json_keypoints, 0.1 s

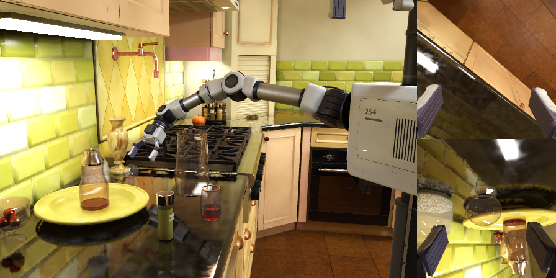R 575 -723 95, 66 35 -67, -47 88 0, 89. L 564 247 515, 0 0 -100, 0 100 0, 96. Camera 1026 627 451, -47 -86 -20, -88 48 0
{"right": {"points": [496.8, -764.8, 175.1, 601.2, -770.5, 95.0, 549.7, -674.7, 94.9]}, "left": {"points": [564.6, 247.1, 634.7, 564.3, 305.3, 514.7, 564.3, 189.3, 514.6]}}

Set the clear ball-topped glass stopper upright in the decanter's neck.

{"right": {"points": [496.5, -764.8, 175.3, 600.8, -770.8, 95.0, 549.6, -674.8, 95.1]}, "left": {"points": [563.5, 246.5, 635.2, 563.4, 304.6, 515.2, 563.4, 188.6, 515.1]}}
